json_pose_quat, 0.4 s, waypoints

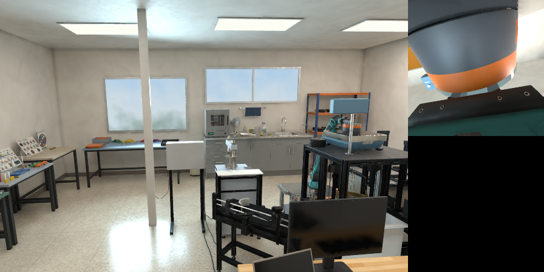R 914 363 646, 78 63 0, -63 78 -1, 34. Base. Camera 3580 368 897, -84 -52 -16, -53 85 -1
{"arm": {"position": [0.914, 0.363, 0.646], "rotation": [0.668, -0.239, 0.665, 0.233], "gripper": 0.034}, "base": [0.000, 0.000, 0.000]}

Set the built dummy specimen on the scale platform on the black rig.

{"arm": {"position": [0.913, 0.362, 0.647], "rotation": [0.672, -0.239, 0.661, 0.233], "gripper": 0.024}}
